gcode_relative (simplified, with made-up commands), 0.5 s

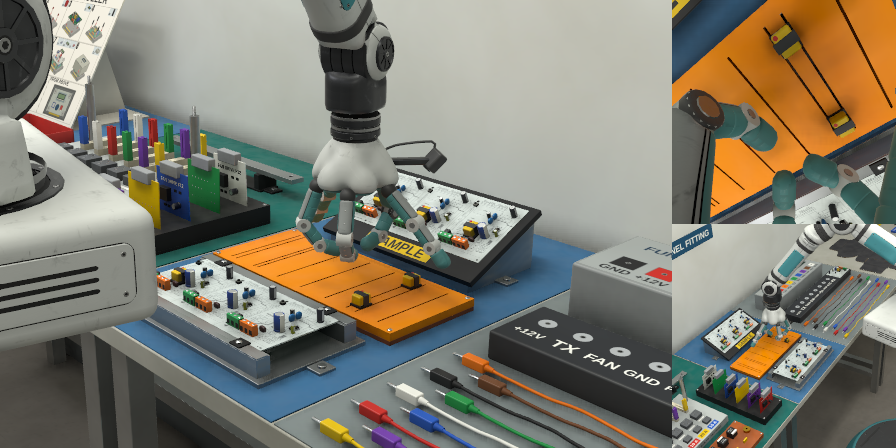R 564 271 46, 0 -1 -100, -98 -19 0, 28, tips 0 -22 133, 112 -36 129, 13 18 132, -13 18 132, -113 -37 129. Base. Camera -56 -691 488, 50 80 -33, 85 -52 1

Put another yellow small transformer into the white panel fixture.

G91 G1 X58.3 Y-30.0 Z-11.7 A0.3 B0.1 C0.1 S28.5
